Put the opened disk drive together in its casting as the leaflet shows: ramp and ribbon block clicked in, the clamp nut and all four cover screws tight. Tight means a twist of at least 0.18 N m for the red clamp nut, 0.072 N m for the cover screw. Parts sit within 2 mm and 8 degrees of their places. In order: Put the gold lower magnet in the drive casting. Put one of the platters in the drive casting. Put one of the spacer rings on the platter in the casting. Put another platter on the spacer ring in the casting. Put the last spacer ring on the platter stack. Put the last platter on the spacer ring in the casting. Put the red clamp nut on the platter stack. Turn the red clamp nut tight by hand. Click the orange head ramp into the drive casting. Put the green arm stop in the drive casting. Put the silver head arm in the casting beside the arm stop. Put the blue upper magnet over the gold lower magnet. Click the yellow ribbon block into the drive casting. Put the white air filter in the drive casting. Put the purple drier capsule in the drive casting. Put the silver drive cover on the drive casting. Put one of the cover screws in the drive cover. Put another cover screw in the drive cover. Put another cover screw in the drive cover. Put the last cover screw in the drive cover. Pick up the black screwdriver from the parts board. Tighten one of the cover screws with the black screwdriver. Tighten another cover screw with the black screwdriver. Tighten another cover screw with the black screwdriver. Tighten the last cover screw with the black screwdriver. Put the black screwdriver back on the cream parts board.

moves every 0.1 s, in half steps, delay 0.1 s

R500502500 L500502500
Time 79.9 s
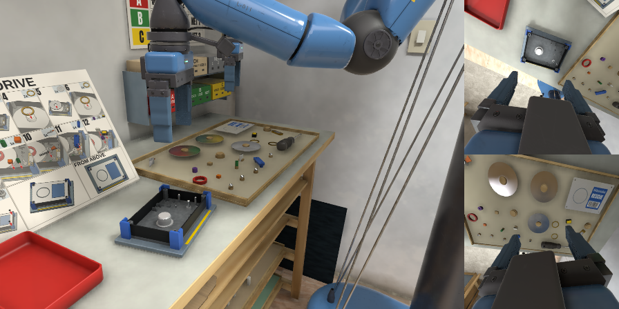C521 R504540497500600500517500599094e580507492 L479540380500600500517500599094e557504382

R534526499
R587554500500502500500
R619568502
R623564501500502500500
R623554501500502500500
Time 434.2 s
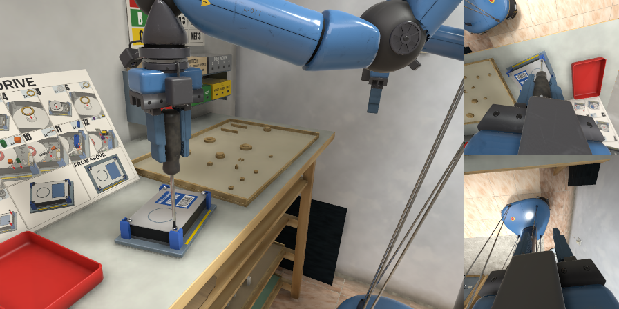C521 R611555488499600500538500592045e684504456 L481546363500600500422500438030e559501369

L500514500500592500500
L500514500500612500500
L500514500500616500500
L500514500500618500500
L500514500500618500500
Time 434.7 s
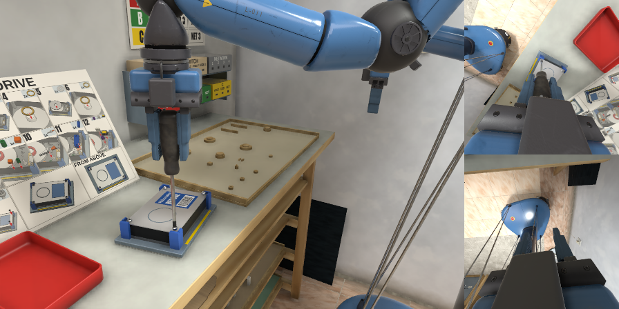C521 R611555488499600500538500592045e684504456 L481546363500600499401500512030e559502369

L500514500500616500500
L500514500499616498500
L498514501499618498500
L500514500499618498500
L500514500500616500500
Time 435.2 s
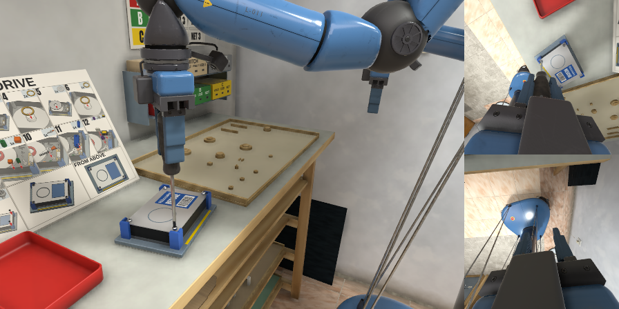C521 R611555488499600500539500592045e684504456 L481546363500600500465500594030e559502369

L500514500500616500500
L500514500500618500500
L500514500500618500500
L500514500500616500500
L500514500500616500500
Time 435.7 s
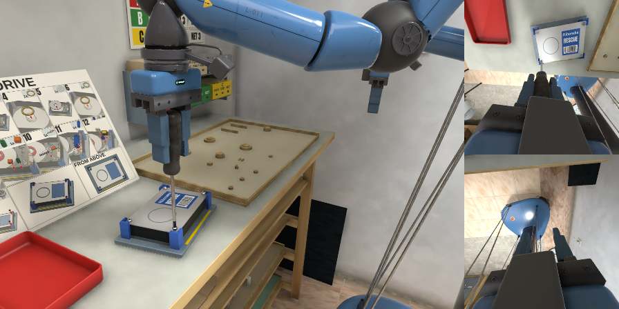C521 R611555488499600500538500592045e684504456 L481546363499600500568500574030e559502369

L500514500500618500500
L500514500500618500500
L500514500500618500500
L500514500500616500500
L500514500500616500500
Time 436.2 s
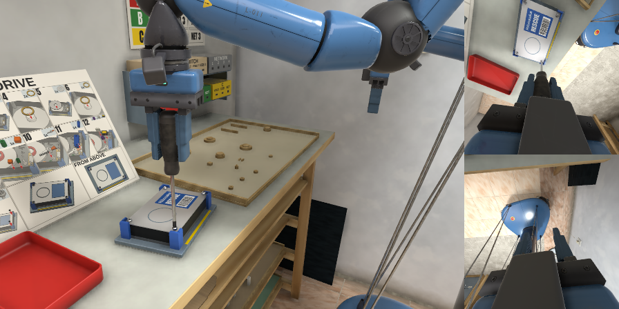C521 R611555488499600500538500592045e684504456 L481546363500600500596500474030e559502369

L500514500500610500500
L500514500500568500500
L500514500500524500500
hold
hold
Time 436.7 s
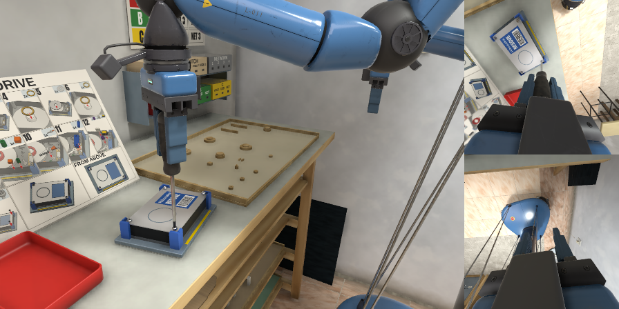C521 R611555488499600500538500592045e684504456 L481546363500600500554500416030e559502369

L500506500
L500500500500494500500
L498498501499452498500
L498502501500408500500
L501504502500390500500
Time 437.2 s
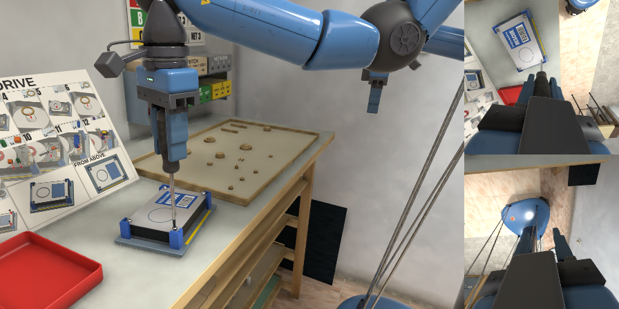C521 R611555488499600500539500592045e684504456 L480545363500600500573500432030e559502369

L503506501500386500500
L500506500500384500500
L499508498500384500500
L499508498500386500500
L500506500500386500500
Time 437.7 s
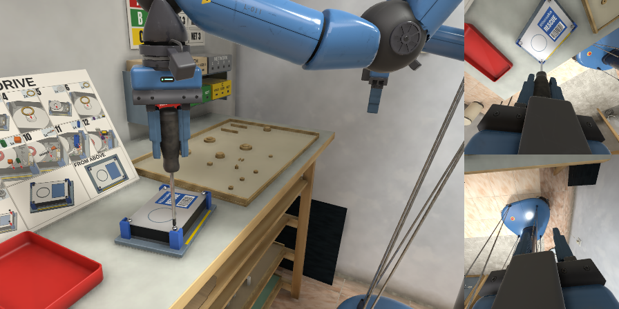C521 R611554488499600500538500592045e684504456 L481545363500600500594500533030e559502369

L500506500500384500500
L500506500500384500500
L500506500500386500500
L500508500500386500500
L502508499500384500500
